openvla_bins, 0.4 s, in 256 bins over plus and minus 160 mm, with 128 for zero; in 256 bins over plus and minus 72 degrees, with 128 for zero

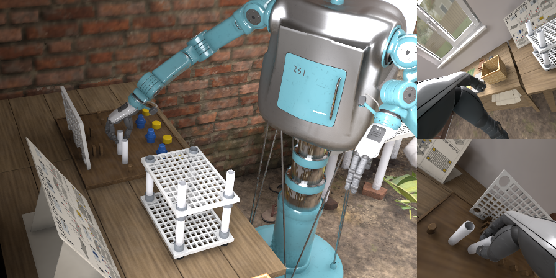R -306 0 1778, -7 84 53, -97 6 -22, 14, tips 15 31 125, 21 58 126, 4 61 125. L 377 91 1280, -7 85 53, 58 -40 71, 96, tips 15 12 123, 21 -106 124, 4 -106 125. Base. Camera 1037, 7 -85 -53

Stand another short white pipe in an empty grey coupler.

137 89 98 128 123 125 0 128 128 128 128 128 128 128 128 128 128 128 128 128 128 128 255 128 128 128 128 128 128 128 128 128 128 128 128
